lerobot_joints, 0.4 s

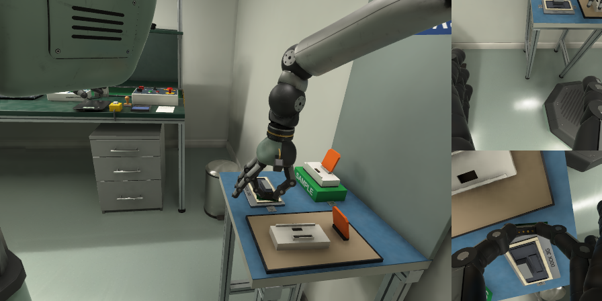R joints 89 50 -119 119 -62 -13 41, 392 -239 87, -2 3 -100, -42 91 3, 18, tips 0 -20 144, 23 82 144, 0 16 146, -23 78 145. L joints -50 49 56 127 -69 24 131, 349 352 264, 46 -69 -55, -83 -56 0, 126, tips 0 76 145, 23 -74 147, 0 -74 147, -23 -74 147. Torso joints 792. Base. Camera -137 -392 425, 81 43 -40, 50 -87 7
{"right_j1.pos": 88.7, "right_j2.pos": 50.0, "right_j3.pos": -119.5, "right_j4.pos": 119.2, "right_j5.pos": -62.3, "right_j6.pos": -13.4, "right_j7.pos": 40.5, "right_grip.pos": 14, "right_thumb_x.pos": 0.0, "right_thumb_y.pos": -19.5, "right_thumb_z.pos": 144.2, "right_index_x.pos": 23.0, "right_index_y.pos": 82.1, "right_index_z.pos": 143.6, "right_middle_x.pos": 0.0, "right_middle_y.pos": 15.9, "right_middle_z.pos": 145.8, "right_ring_x.pos": -23.0, "right_ring_y.pos": 77.9, "right_ring_z.pos": 144.9, "left_j1.pos": -50.2, "left_j2.pos": 48.8, "left_j3.pos": 56.1, "left_j4.pos": 126.8, "left_j5.pos": -68.7, "left_j6.pos": 23.7, "left_j7.pos": 130.7, "left_grip.pos": 100, "left_thumb_x.pos": 0.0, "left_thumb_y.pos": 75.8, "left_thumb_z.pos": 144.9, "left_index_x.pos": 23.0, "left_index_y.pos": -74.1, "left_index_z.pos": 146.5, "left_middle_x.pos": 0.0, "left_middle_y.pos": -74.1, "left_middle_z.pos": 146.5, "left_ring_x.pos": -23.0, "left_ring_y.pos": -74.1, "left_ring_z.pos": 146.5, "t1.pos": 792.0, "forward.pos": 0.0, "left.pos": 0.0, "turn_left.pos": 0.0}

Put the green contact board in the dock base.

{"right_j1.pos": 87.2, "right_j2.pos": 53.1, "right_j3.pos": -121.0, "right_j4.pos": 125.1, "right_j5.pos": -55.4, "right_j6.pos": -28.3, "right_j7.pos": 26.9, "right_grip.pos": 2, "right_thumb_x.pos": 0.0, "right_thumb_y.pos": -2.5, "right_thumb_z.pos": 137.2, "right_index_x.pos": 23.0, "right_index_y.pos": 80.9, "right_index_z.pos": 144.2, "right_middle_x.pos": 0.0, "right_middle_y.pos": -11.2, "right_middle_z.pos": 132.8, "right_ring_x.pos": -23.0, "right_ring_y.pos": 78.4, "right_ring_z.pos": 144.7, "left_j1.pos": -50.2, "left_j2.pos": 48.8, "left_j3.pos": 56.0, "left_j4.pos": 126.8, "left_j5.pos": -68.7, "left_j6.pos": 23.7, "left_j7.pos": 130.8, "left_grip.pos": 100, "left_thumb_x.pos": 0.0, "left_thumb_y.pos": 75.8, "left_thumb_z.pos": 144.9, "left_index_x.pos": 23.0, "left_index_y.pos": -74.1, "left_index_z.pos": 146.5, "left_middle_x.pos": 0.0, "left_middle_y.pos": -74.1, "left_middle_z.pos": 146.5, "left_ring_x.pos": -23.0, "left_ring_y.pos": -74.1, "left_ring_z.pos": 146.5, "t1.pos": 792.0, "forward.pos": 0.0, "left.pos": 0.0, "turn_left.pos": 0.0}
